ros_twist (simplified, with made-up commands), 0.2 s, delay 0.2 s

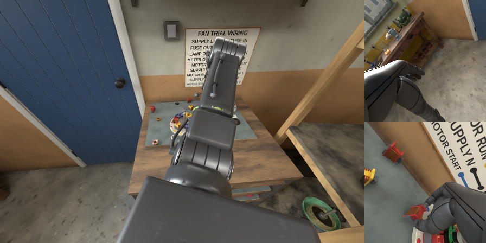R 87 -818 914, -25 -6 -97, 26 -96 -1, 14, tips 13 21 104, 13 58 105, 6 36 54, -8 33 49, -18 34 45. L 504 261 1067, 0 0 -100, -100 0 0, 81, tips 13 10 103, 18 -89 104, 3 -90 105, -11 -90 102, -24 -88 86. Base. Head -75 43. Camera 73 -83 1405, 19 -70 -68, -97 -26 0

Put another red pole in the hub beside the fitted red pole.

right_twist: {linear: {x: 0.103, y: 0.109, z: 0.060}, angular: {x: 0.01, y: 0.01, z: -0.72}}
right_gripper: {position: 0.000}
right_thumb: {thumb_x: 0.000, thumb_y: 0.000, thumb_z: 0.000}
right_index: {index_x: 0.000, index_y: 0.000, index_z: 0.000}
right_middle: {middle_x: 0.000, middle_y: 0.000, middle_z: 0.000}
right_ring: {ring_x: 0.000, ring_y: 0.000, ring_z: 0.000}
right_little: {little_x: 0.000, little_y: 0.000, little_z: 0.000}
left_twist: {linear: {x: 0.002, y: 0.002, z: -0.001}, angular: {x: 0.00, y: 0.00, z: 0.00}}
left_gripper: {position: 0.081}
left_thumb: {thumb_x: 0.000, thumb_y: 0.000, thumb_z: 0.000}
left_index: {index_x: 0.000, index_y: 0.000, index_z: 0.000}
left_middle: {middle_x: 0.000, middle_y: 0.000, middle_z: 0.000}
left_ring: {ring_x: 0.000, ring_y: 0.000, ring_z: 0.000}
left_little: {little_x: 0.000, little_y: 0.000, little_z: 0.000}
cmd_vel: {linear: {x: 0.000, y: 0.000}, angular: {z: 0.00}}
head: {pan: 0.00, tilt: 0.00}
